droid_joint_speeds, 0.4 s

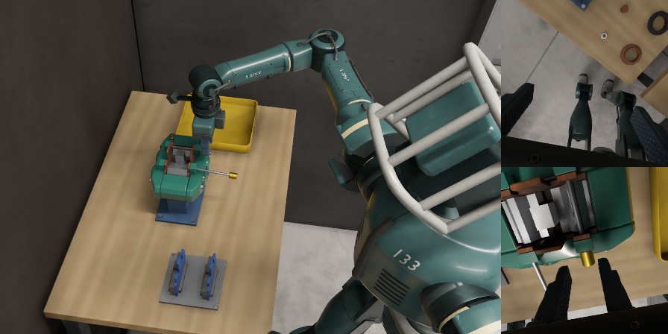R joints 91 99 -94 107 -91 88 32, 321 -514 181, 0 0 -100, -40 -91 0, 31. L joints 105 50 -83 112 106 -103 65, 400 196 326, 0 0 -100, 0 -100 0, 110. Torso joints 428. Base. Camera 532 460 1243, -21 -62 -75, -96 28 4

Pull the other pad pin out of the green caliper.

[-0.10, -0.04, -0.09, -0.06, -0.04, -0.17, -0.01, 0.71, 0.00, 0.00, 0.00, 0.00, 0.00, 0.00, 0.00, 0.00, 0.000, 0.000, 0.000, 0.000]
